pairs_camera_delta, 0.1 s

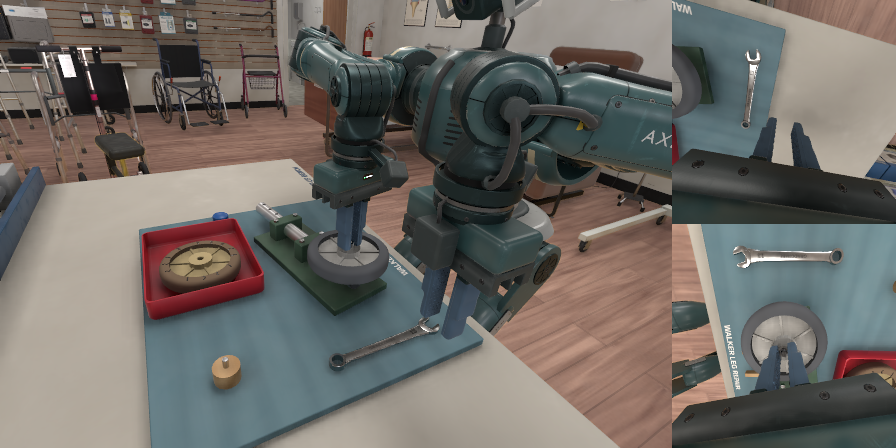R 21 22 530, -5 87 48, -75 29 -59, 12. L 107 91 358, -5 87 49, 46 45 -76, 22. Base. Camera 382, 5 -87 -48

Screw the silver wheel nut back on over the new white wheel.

R: position x=-1 y=+0 z=+1 rotation rx=-1.4 ry=+24.0 rz=+13.3 grip=-12 | L: position x=+0 y=+0 z=+0 | base forward=+0 left=+0 turn_left=+0.0
